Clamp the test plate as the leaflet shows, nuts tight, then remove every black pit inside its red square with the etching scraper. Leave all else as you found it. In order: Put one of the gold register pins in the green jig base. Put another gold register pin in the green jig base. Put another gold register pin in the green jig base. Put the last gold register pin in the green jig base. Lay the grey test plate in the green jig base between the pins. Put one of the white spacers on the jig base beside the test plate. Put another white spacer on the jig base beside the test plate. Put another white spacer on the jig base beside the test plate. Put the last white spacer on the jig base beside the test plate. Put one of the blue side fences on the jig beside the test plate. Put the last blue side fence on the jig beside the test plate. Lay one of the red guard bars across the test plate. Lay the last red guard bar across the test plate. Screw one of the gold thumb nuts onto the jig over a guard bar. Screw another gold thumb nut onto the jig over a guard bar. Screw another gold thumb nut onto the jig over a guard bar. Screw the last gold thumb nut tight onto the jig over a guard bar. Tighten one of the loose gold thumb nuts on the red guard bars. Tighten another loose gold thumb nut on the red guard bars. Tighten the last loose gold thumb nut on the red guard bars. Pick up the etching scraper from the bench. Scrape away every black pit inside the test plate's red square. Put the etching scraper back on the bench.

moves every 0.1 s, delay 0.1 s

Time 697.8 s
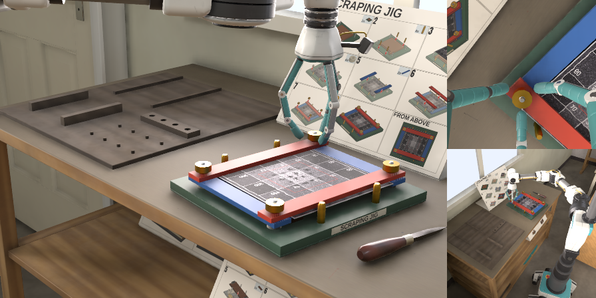C521 R542614563500600500437500423035t500476699i521512699m479512699e502532480

Rt500509498i489493497m511494497
Rt500514495i481489493m518490493
R498498500500503499500t500517495i478487492m521488492
R498498500500516500500m520488492
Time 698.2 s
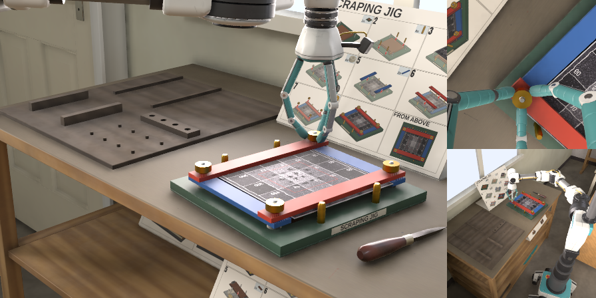C521 R542614563500600500437500423022t500484698i516509699m485509698e502532480

R498498500500530500500
R499498500500542500500
R499498499500547500500t500508498i484493495m511490496
R499498499500549500500m510489496e500499503
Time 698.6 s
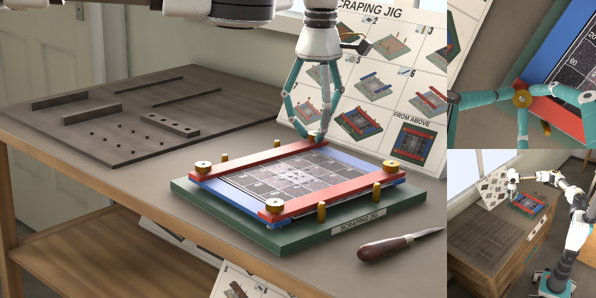C521 R542614563500600500415500447021t500484698i517508699m487510698e501533480

R499498499500549500500
R499498500500549500500t500509497i484494494
R499498500500549500500
R499498500500549500500
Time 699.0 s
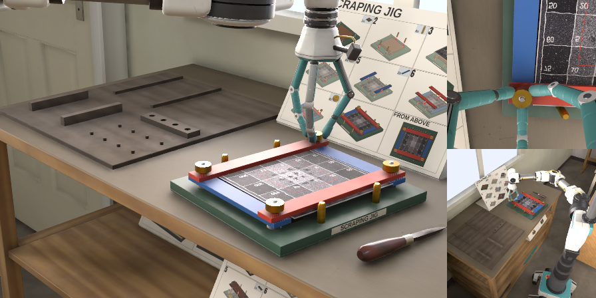C521 R542614563500600500400500498022t500484698i517508699m486510698e501533480

R498498500500549500500
R498498500500549499500e500499502
R498498500500549499500i483495494m510489495
R498498499500549500500
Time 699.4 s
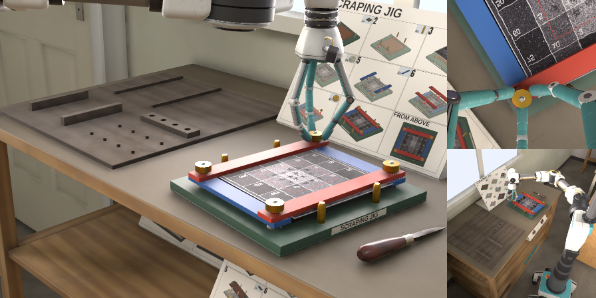C521 R542614563500600500413500550022t500483698i516508699m486509698e501533480

R498498499501549500500
R499498500501549500500i486494496m510490496
R499498500500549500500
R498498500500549500500
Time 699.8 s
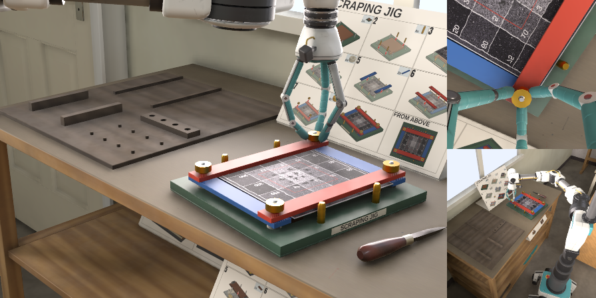C521 R542614563500600500452500588021t500483698i515510698m486509698e501534479

R498498500500550500500e500500503
R498498500500550500500
R498498500501550500500i487493496
R498498500501549500500
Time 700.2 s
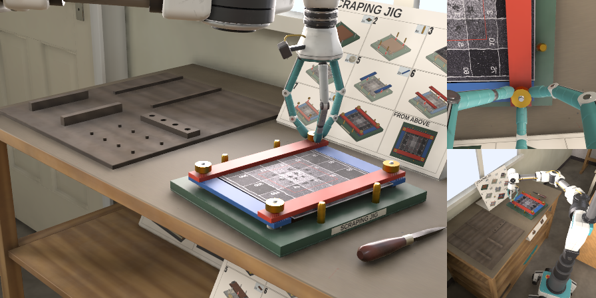C521 R542614563500600500505500600021t500482698i515509699m486508698e501534480

R498498500501549500500
R498498500500549500500
R498498500500549500500e500500504
R498498500500549500500t500513496i486492494m512488494
